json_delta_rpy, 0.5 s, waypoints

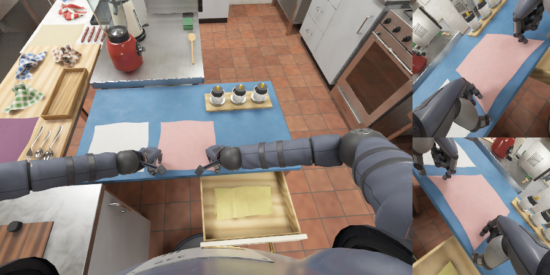R 439 -64 878, -11 -4 -99, 94 33 -12, 23, tips 15 21 124, 15 75 125, 6 44 75, -10 40 66, -21 39 59. L 452 165 879, -11 4 -99, -93 35 12, 24, tips 15 -21 125, 14 -75 125, 6 -43 74, -10 -41 66, -21 -39 60. Base. Head -5 58. Camera 119 -6 1609, 53 -5 -85, -9 -100 0

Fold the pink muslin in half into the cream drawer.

{"right": {"position": {"x": -22.0, "y": -0.5, "z": -2.1}, "rotation": {"roll": -0.2, "pitch": 0.4, "yaw": 0.0}, "grip": 0.22, "thumb": {"thumb_x": 0.0, "thumb_y": 0.1, "thumb_z": 0.0}, "index": {"index_x": 0.3, "index_y": -4.2, "index_z": 0.0}, "middle": {"middle_x": -0.1, "middle_y": -0.5, "middle_z": -0.3}, "ring": {"ring_x": -0.1, "ring_y": 0.0, "ring_z": 0.1}, "little": {"little_x": 0.6, "little_y": 0.2, "little_z": -0.8}}, "left": {"position": {"x": -27.9, "y": 1.0, "z": -1.8}, "rotation": {"roll": 0.1, "pitch": 0.4, "yaw": 0.0}, "grip": 0.22, "thumb": {"thumb_x": 0.2, "thumb_y": -0.1, "thumb_z": 0.0}, "index": {"index_x": 1.2, "index_y": 5.7, "index_z": -0.2}, "middle": {"middle_x": -0.1, "middle_y": 0.0, "middle_z": 0.1}, "ring": {"ring_x": 0.0, "ring_y": 0.0, "ring_z": 0.2}, "little": {"little_x": 0.2, "little_y": 0.0, "little_z": 0.0}}, "base": {"forward": -0.1, "left": 0.0, "turn_left": 0.0}}
